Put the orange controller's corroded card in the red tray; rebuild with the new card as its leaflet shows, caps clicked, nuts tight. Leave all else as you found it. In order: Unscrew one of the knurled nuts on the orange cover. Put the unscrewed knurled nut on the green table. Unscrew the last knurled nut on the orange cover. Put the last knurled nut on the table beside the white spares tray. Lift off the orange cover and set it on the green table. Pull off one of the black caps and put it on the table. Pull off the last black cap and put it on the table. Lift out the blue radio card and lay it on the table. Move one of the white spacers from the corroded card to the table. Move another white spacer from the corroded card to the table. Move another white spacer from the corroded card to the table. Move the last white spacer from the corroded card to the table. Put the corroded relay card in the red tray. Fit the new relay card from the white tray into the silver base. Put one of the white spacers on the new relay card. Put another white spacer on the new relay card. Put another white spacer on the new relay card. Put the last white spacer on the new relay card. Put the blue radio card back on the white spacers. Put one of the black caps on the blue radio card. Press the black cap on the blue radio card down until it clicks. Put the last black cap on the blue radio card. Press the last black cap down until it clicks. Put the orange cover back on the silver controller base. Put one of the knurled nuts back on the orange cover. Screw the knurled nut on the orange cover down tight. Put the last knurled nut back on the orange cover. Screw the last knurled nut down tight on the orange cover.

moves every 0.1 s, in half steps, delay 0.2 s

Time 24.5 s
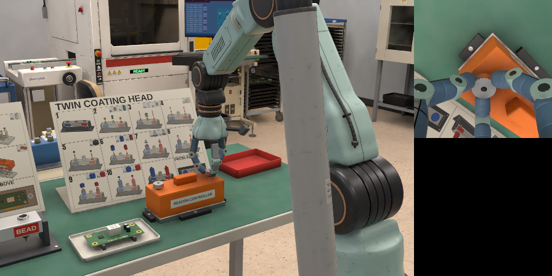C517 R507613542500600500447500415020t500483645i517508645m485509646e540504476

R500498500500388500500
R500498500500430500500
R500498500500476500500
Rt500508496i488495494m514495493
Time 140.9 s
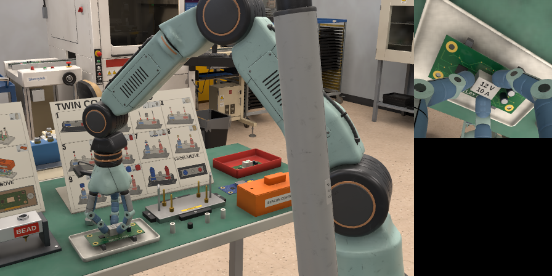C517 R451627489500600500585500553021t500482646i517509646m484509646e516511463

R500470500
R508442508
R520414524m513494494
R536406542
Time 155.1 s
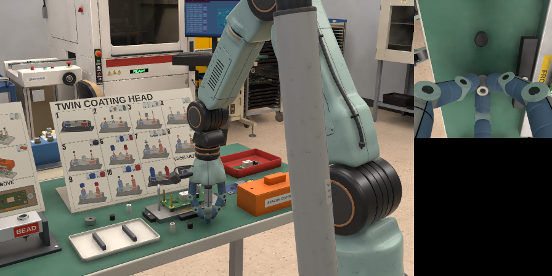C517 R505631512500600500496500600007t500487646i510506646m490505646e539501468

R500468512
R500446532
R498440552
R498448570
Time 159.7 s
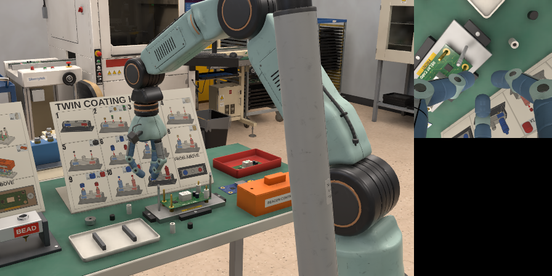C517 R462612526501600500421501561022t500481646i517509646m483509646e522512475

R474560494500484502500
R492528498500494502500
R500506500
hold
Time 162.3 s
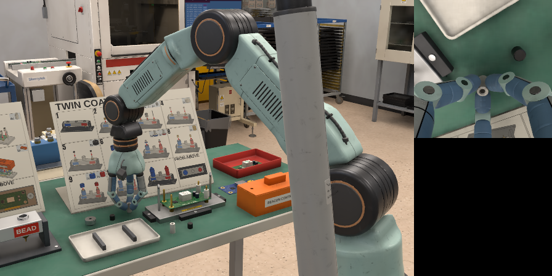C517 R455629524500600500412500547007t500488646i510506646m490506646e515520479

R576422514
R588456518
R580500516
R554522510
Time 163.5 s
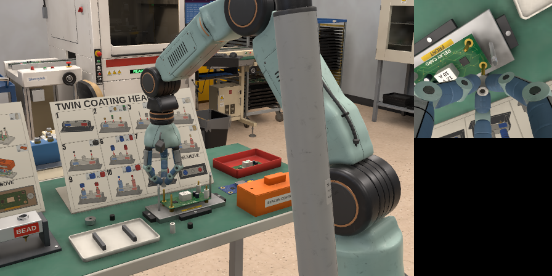C517 R477615529500600500412500547007t500488646i510506646m490506646e529508475

R500526500502500500500
R500530500
R500530500
R500528500
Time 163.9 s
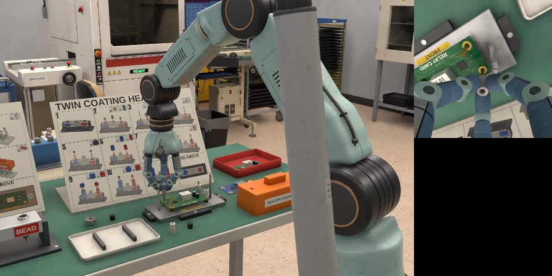C517 R477620529500600501412500547007t500488646i510506646m490506646e527510476

R500520500
R500510500
Rt500508496i493494496
hold
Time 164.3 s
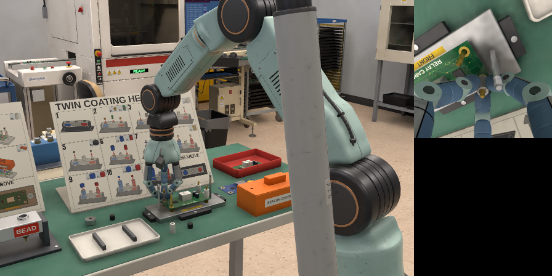C517 R477625529500600501412500547007t500488646i510506646m490506646e526511477

hold
Rt500504499i496497498m504497498
Rt500499500i499500500m500499500
Rt500498500i502501500m498501500
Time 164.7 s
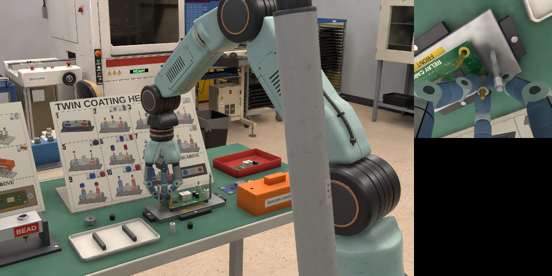C517 R477625529500600501412500547008t500488646i511505646m489506646e526511477

Rt500496500i503502500m496502500
Rt500496500i504502500m496502500
Ri503502500m497502500
Rt500497500i502502500m498502500
Ri502502500
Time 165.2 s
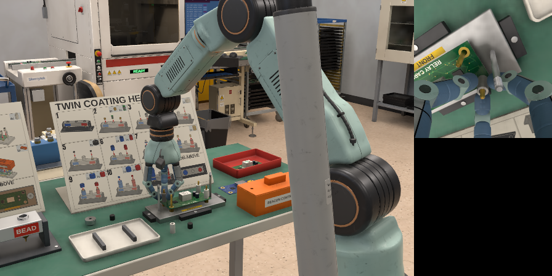C517 R477625529500600501412500547016t500484646i514507646m486508646e526511477

R500478500m499501500
R500442500
R502414492
R506408474
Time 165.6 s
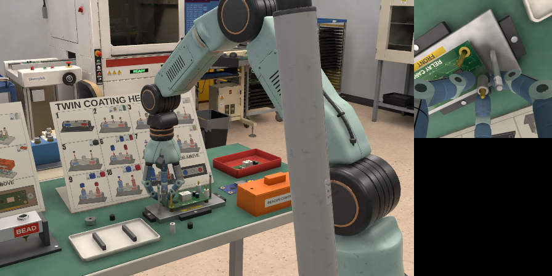C517 R477621529500600501412500547021t500481646i516509646m484509646e528509476

R512438450
R520488424
R522530412
R522554414
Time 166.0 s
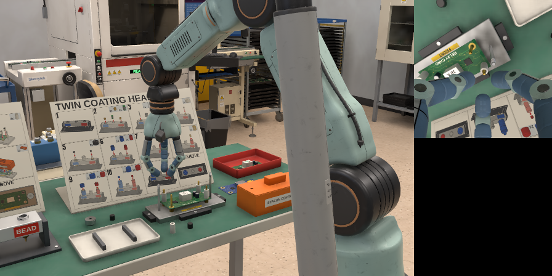C517 R478606521499600501412499547021t500481646i516509646m484509646e535501466

R520566424
R516566438498498500500
R512550458
R506524480
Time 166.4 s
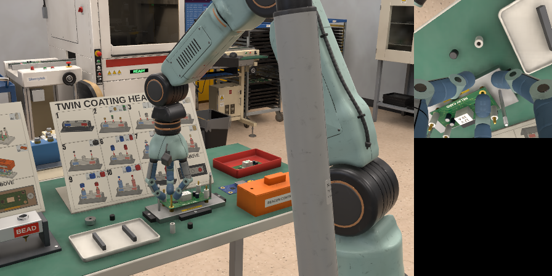C517 R483618503500600501412499547021t500481646i516509646m484509646e536499462

hold
hold
hold
R498522500
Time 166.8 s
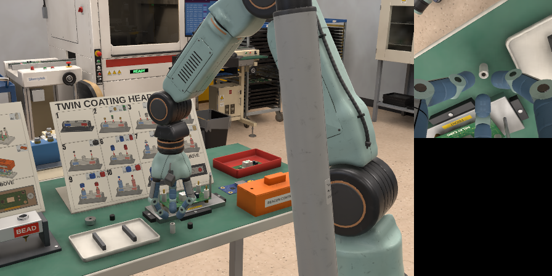C517 R484623499500600500411500547021t500481646i516509646m484509646e535500462

R498542500
R498540500
R500526500
R502512500
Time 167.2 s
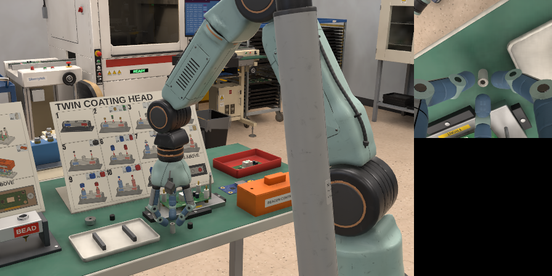C517 R484629499500600500412500547021t500481646i516509646m484509646e532502464

hold
R500500500
hold
Rt500504500i497498500m504498500
hold
Rt500504500i496498500
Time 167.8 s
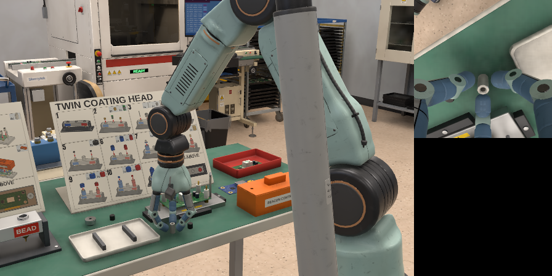C517 R484631499500600500412500547021t500482646i516509646m484509646e531503465

Rt500504500i496498500m504498500
Rt500504500i496498500
Rt500501499i498499499m502499499
Rt500504498i495497497m505497497
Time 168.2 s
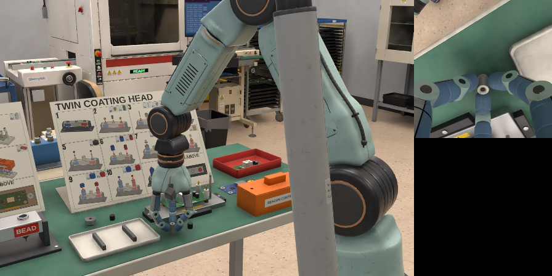C517 R484631499500600500412500547011t500487646i512507646m488507646e531503465

Rt500507496i491495494m509495494
Ri490494495m509494495
R500490500i491495495
R500476506t500507497m508495496
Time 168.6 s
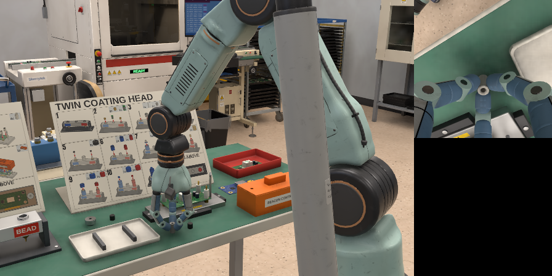C517 R484631499500600500412500547008t500488646i511506645m490506645e531503465

R496446536
R492424570
R490432594
R490454598
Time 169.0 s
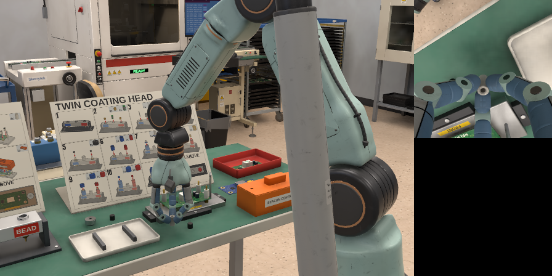C517 R483622504500600500412500547007t500488646i510506645m490505645e535501464

R494480562
R498494522
hold
hold
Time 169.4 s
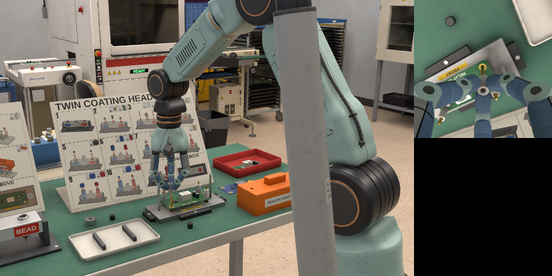C517 R482614520500600500411500547007t500489646i510506645m490505645e534503469

R500506500
R500510500
R502516498i492494495m509496495
R502520498500502500500
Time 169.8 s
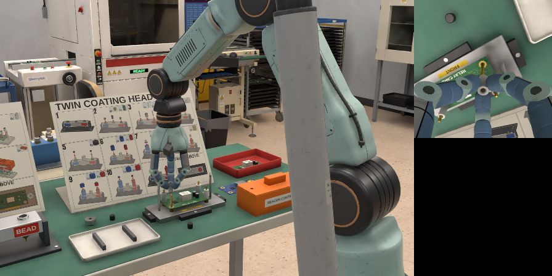C517 R482614520500600500411500546007t500489646i510506645m490505645e533503469

R500524500
R498528500
R500530500
R500530498
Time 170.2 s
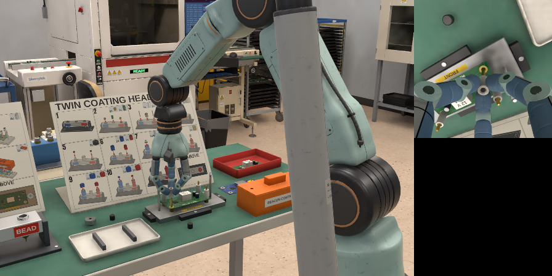C517 R482619520500600500412500547007t500488646i511506645m491506645e531505471

R500520498
R500510500
hold
hold
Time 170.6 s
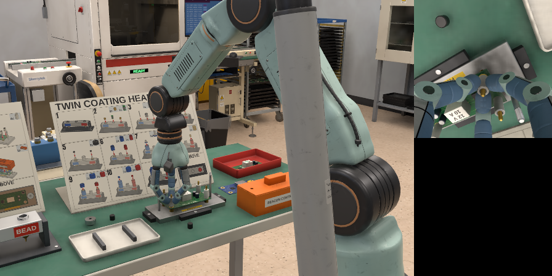C517 R482624520500600500412500547007t500489646i510506645m490506645e530506472

hold
Rt500504498i496497498m504497498
Rt500499500i499500500m501500500
Rt500498500i502501500m498501500
Rt500496500i504502500m497502500
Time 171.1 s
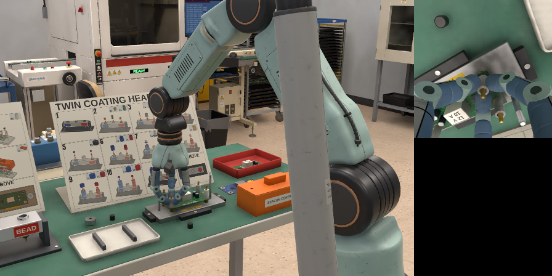C517 R482624520500600500412500547008t500488646i511506646m490506646e530506472

Rt500489500i510505500m490506500
Rt500486500i512507500m487508500
Ri510506501m489506501
hold
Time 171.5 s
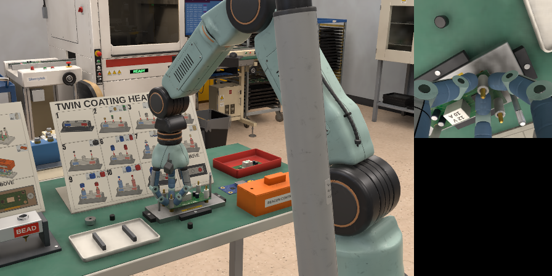C517 R482624520500600500412500547022t500480646i517509646m484509646e530506472

Rt500498501
hold
R500480500
R500442500
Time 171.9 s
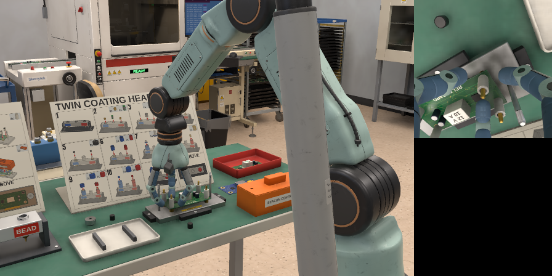C517 R482624520500600500412500547040t500472646i524514646m476514647e530506472

R516430516500504500500
R544450544500514498500
R564478568498522498500
R574498578498524500500
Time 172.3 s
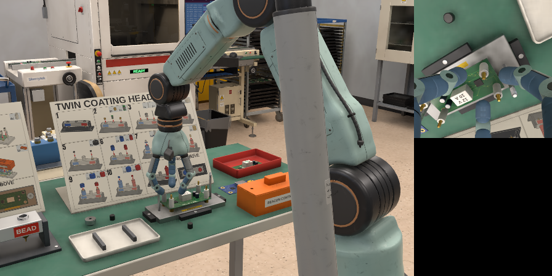C517 R485613523500600501413499550040t500472647i525514647m476514647e535503470

R576508580500524500500
R576514578502524498500
R576516578502526498500
R574518578502526500500
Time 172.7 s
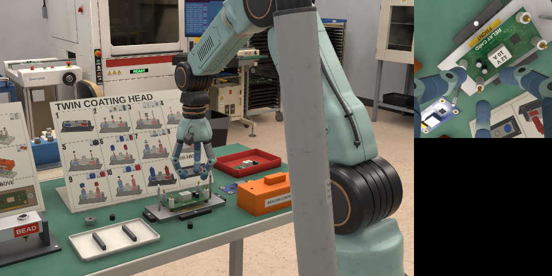C517 R501613540500600499424500564040t500472647i525514647m476514647e539505477

R574520580502524500500
R574522578502524498500
R570526574500524498500
R564528566500520500500
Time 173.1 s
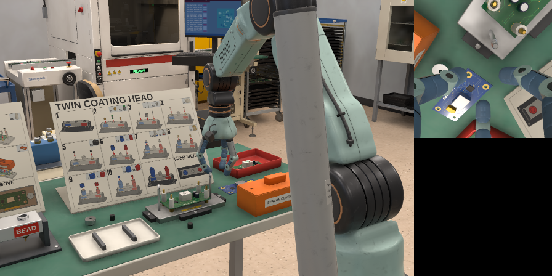C517 R517617557500600500437500578040t500472647i525514647m476514647e542510488

R546522546502514500500
R522510522
hold
hold
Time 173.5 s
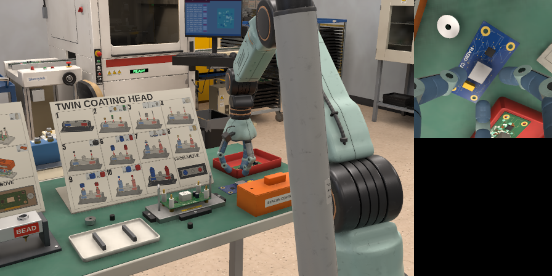C517 R529622569500600499448501585040t500472647i525514647m476514647e545516496

hold
R498528500
R496552500
R496548500
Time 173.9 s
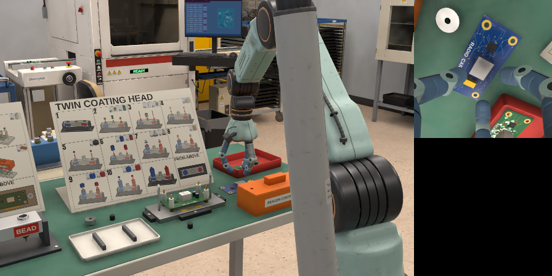C517 R529623570500600500448500585040t500472647i525514647m476514647e545516497

R500530500
R500516498
hold
R500500500
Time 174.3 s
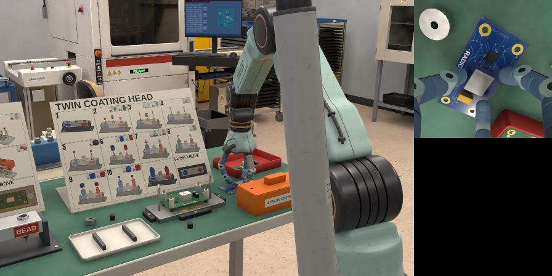C517 R529632570500600500448500585040t500472647i525514647m476514647e544519500

hold
Rt500506500i496498500m504498500
hold
Rt500506500i496498500m504497500
Rt500506500i496498500m504497500
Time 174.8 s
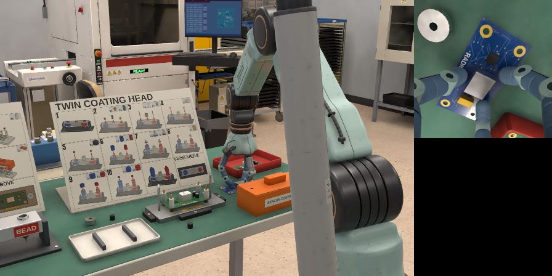C517 R529632569500600500448500585036t500475647i523513647m477513647e544519499

Rt500501500i496498500m500499500
Rt500503499i497498499m503498499
Rt500507496i492495496m509495496
Rt500510496i491494495m511494495
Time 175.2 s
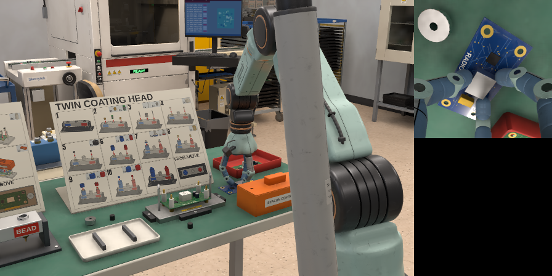C517 R529632569500600500448500585031t500478648i520512647m479512647e544519499

R500494500t500509496m511494495
R500458500
R498418498i491495496
R488400486t500508497
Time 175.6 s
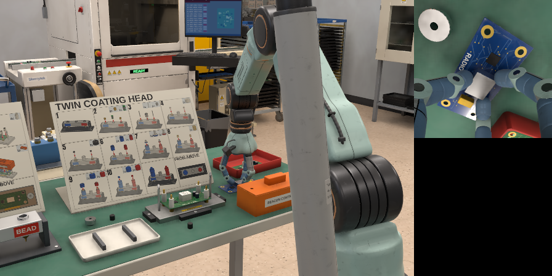C517 R529628570500600500448500585029t500479647i520511646m480512646e544518498

R472400474
R454410458t500509496i489493495m512492494
R442424446t500511496i488492494m513491494
R432440436t500511495i487492493m514491493
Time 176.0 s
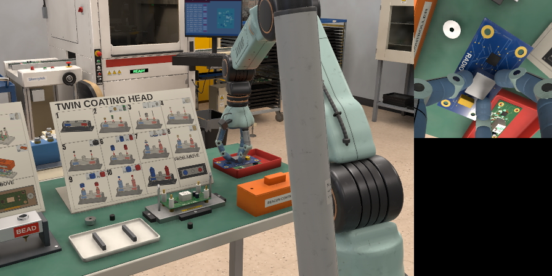C517 R523607564500600500448500585028t500479647i519512646m480512646e544509487

R426452430
R422466430i487493494
R420482428
R420504426500498500500
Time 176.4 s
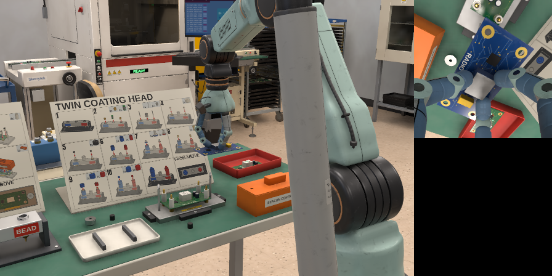C517 R507596549500600501448500585028t500479646i519511646m480512646e542503475

R426528432
R442562448
R464584468
R484578484
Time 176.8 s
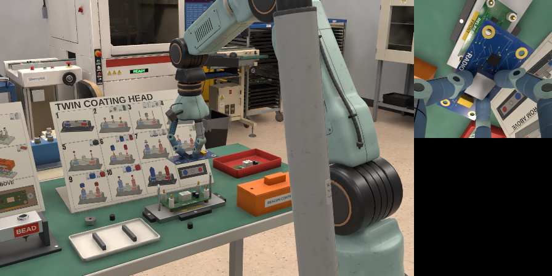C517 R491602535501600501447500585028t500479646i519512646m480512646e538502471

R496556494
R500528498
R500510500t500509496i490493495m512493494
Rt500508497i492494497m510494496
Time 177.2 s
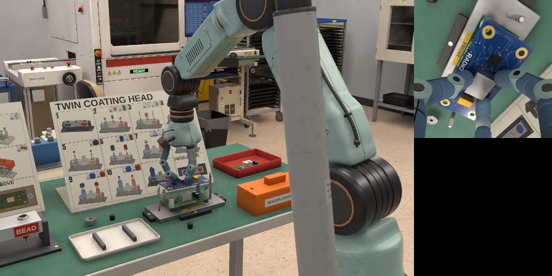C517 R489615533501600500447500585028t500479646i519512646m480512646e534505474

hold
Rt500508497
R502504500500498500500
R502508500
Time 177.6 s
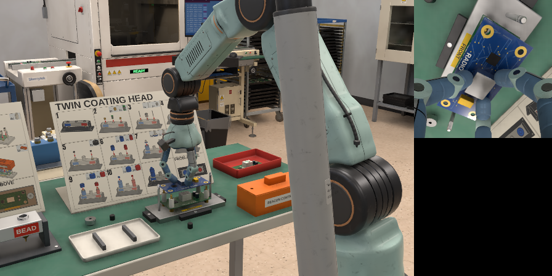C517 R489615533500600500447500585029t500479647i520511646m480512646e534505474

R502512500498498500500
R500514500
R500516500
R500516500
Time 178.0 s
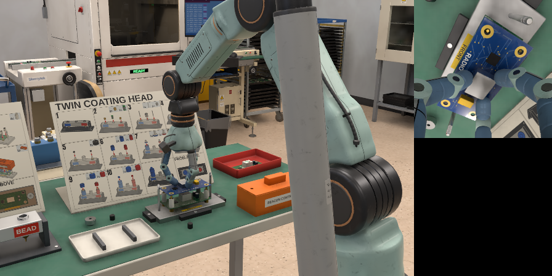C517 R490618533500600500446500584029t500479647i520511646m480512646e533506475

hold
R500502500
hold
hold
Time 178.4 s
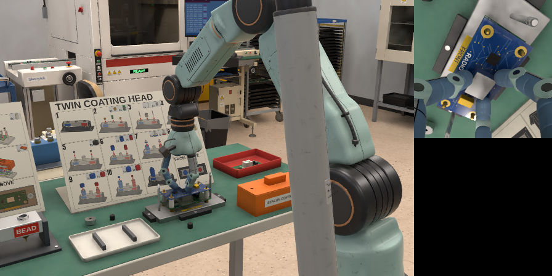C517 R490620533500600500446500584029t500478647i520511646m480512647e533507476

Rt500504499i495497498m505496498
Rt500501500i499500500m501500500
Rt500498500i502501500m498501500
Rt500496500i504502500m497502500
Rm497502500
Rt500497500
Rt500498500m499500500
hold
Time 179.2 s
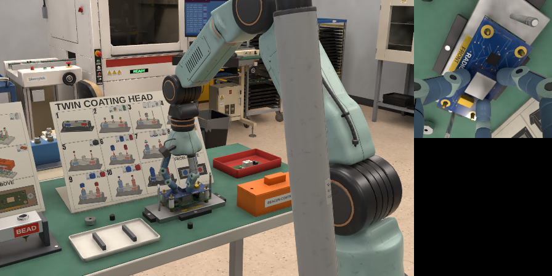C517 R490620533500600500446501584037t500474647i523513647m477514647e533507476

R500490500
R500472500
R482458494500488500500
R448450480500464500500
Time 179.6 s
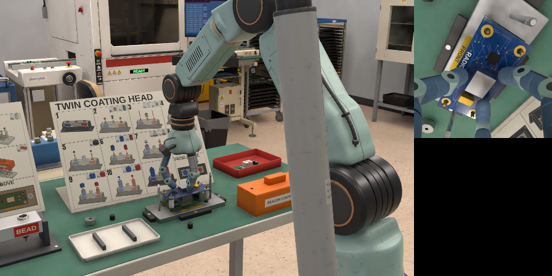C517 R490617533500600500446500584039t500473647i524513647m476514647e534506475

R418456468500444500500
R402472464500434500500
R398492462500432500500
R396508462498432500500t500499500
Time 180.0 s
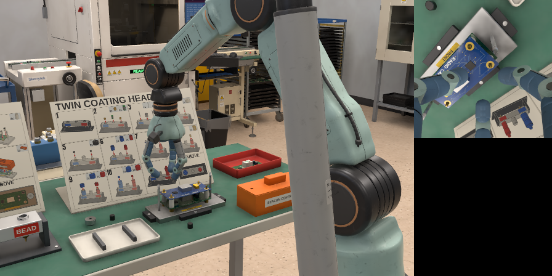C517 R474608527500600500419500559039t500473647i524513647m476514647e530506472

R400524464498434502500
R406544466500436502500
R426558472500450502500
R452570482500470502500
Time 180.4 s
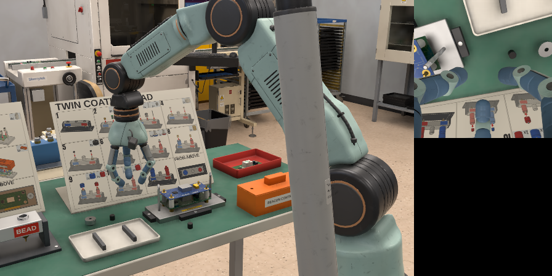C517 R452613519501600500401501512039t500472647i524513647m476514647e517514473

R478556492500486502500
R494526498500494502500
R500506500
hold
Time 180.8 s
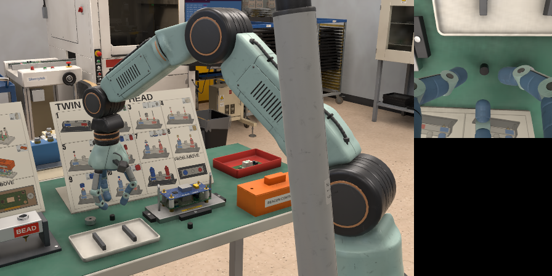C517 R445624516500600500400500496039t500472647i524513647m476514647e510521475

hold
R500522500
R500544498
R500542498
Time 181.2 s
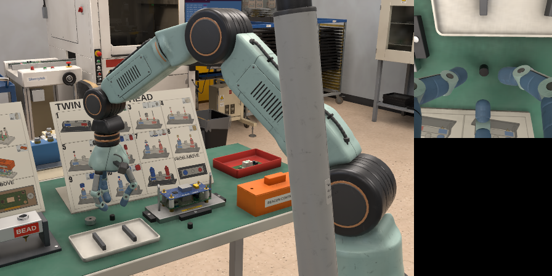C517 R445626516500600500400500496039t500472647i524513647m476514647e510521475

R500526498
R502512500
hold
R500500500
